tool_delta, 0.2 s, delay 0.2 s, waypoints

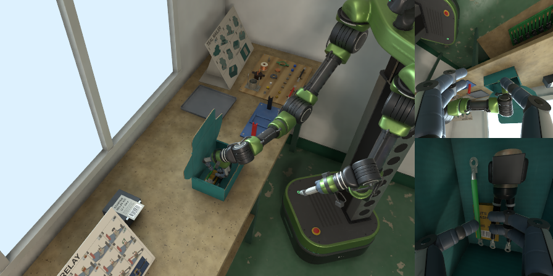R 29 1411 1057, -23 97 11, 88 26 -39, 14, tips 0 -16 127, 12 15 130, -12 15 130. L 383 1203 822, -31 85 42, -88 -9 -46, 59, tips 0 38 146, 12 -37 146, -12 -38 147. Base. Camera 2243, 0 75 67, 100 0 0

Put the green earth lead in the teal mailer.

R500495475500500501501t500500500i500500500m500500500 L500500500500500500501t500500500i500500500m500500500 B500499500
